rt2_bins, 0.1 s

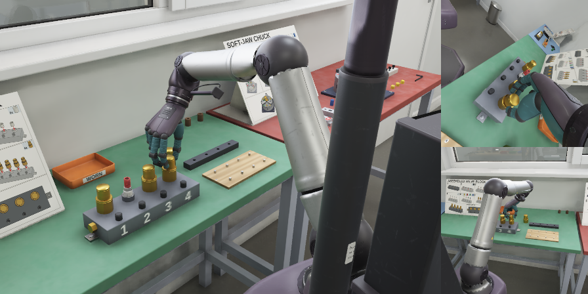R 543 118 98, 1 -1 -100, -45 89 -1, 32, tips 15 23 125, 23 70 125, 6 70 125, -10 40 66, -22 39 59. Base. Camera -397 541 644, 77 -47 -44, -51 -86 2

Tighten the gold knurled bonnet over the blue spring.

0 128 128 128 129 128 165 171 128 128 128 128 128 128 128 128 128 128 128 128 128 128 128 128 128 128
